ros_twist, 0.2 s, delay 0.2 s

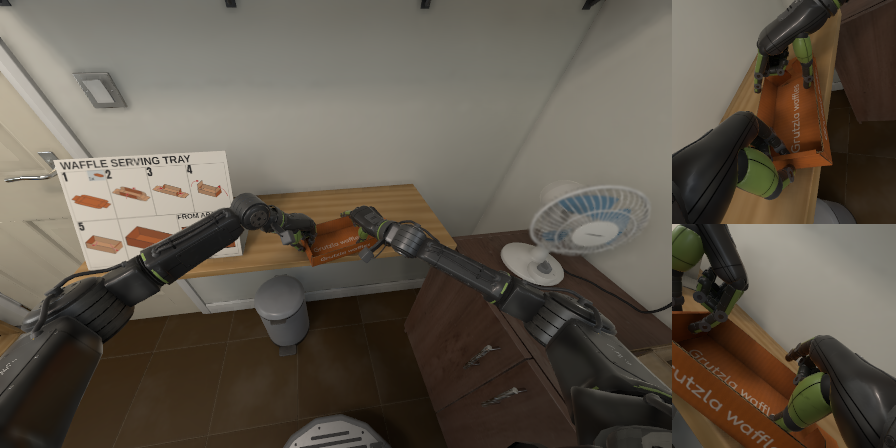R 606 -118 44, 49 24 -83, 74 39 55, 59, tips 14 -3 125, 15 99 126, 6 44 75, -10 40 66, -21 39 60. L 557 23 35, 3 -6 -100, -61 79 -6, 0, tips 15 -36 122, 16 -58 123, 6 -44 67, -10 -40 59, -21 -39 53. Base. Head -7 42. Camera 105 -11 525, 74 -9 -67, -12 -99 0

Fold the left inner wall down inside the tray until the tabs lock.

right_twist: {linear: {x: 0.003, y: -0.002, z: 0.114}, angular: {x: 0.00, y: 0.00, z: 0.00}}
right_gripper: {position: 0.065}
right_thumb: {thumb_x: -0.001, thumb_y: -0.005, thumb_z: 0.000}
right_index: {index_x: 0.000, index_y: 0.000, index_z: 0.000}
right_middle: {middle_x: 0.000, middle_y: 0.000, middle_z: 0.000}
right_ring: {ring_x: 0.000, ring_y: 0.000, ring_z: 0.000}
right_little: {little_x: 0.000, little_y: 0.000, little_z: 0.000}
left_twist: {linear: {x: 0.002, y: 0.000, z: -0.001}, angular: {x: 0.00, y: 0.00, z: 0.00}}
left_gripper: {position: 0.000}
left_thumb: {thumb_x: 0.014, thumb_y: -0.112, thumb_z: -0.058}
left_index: {index_x: 0.022, index_y: 0.103, index_z: -0.059}
left_middle: {middle_x: 0.000, middle_y: -0.005, middle_z: -0.002}
left_ring: {ring_x: -0.002, ring_y: -0.005, ring_z: -0.001}
left_little: {little_x: 0.000, little_y: 0.000, little_z: 0.000}
cmd_vel: {linear: {x: 0.000, y: 0.000}, angular: {z: 0.00}}
head: {pan: 0.00, tilt: 0.00}
